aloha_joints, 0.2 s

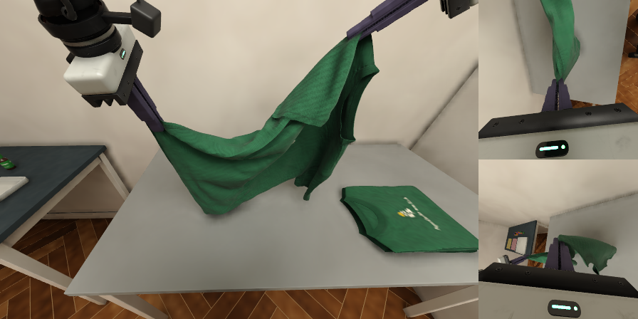R joints -43 137 68 53 146 -80 26, 593 -249 1377, 43 65 -63, 1 -70 -71, 3. L joints 139 42 -108 105 -73 84 -27, 490 186 1218, 43 -1 -90, -90 -8 -43, 4. Torso joints 396. Base. Head 0 38. Camera 157 0 1377, 79 0 -62, 0 -100 0
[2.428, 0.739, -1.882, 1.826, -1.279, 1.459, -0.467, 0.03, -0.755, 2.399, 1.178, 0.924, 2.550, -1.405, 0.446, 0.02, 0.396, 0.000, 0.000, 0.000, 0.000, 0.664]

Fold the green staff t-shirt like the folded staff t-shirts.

[2.479, 0.779, -1.878, 1.799, -1.280, 1.479, -0.560, 0.02, -0.753, 2.401, 1.203, 0.890, 2.544, -1.435, 0.502, 0.00, 0.396, 0.000, 0.000, 0.000, 0.000, 0.664]
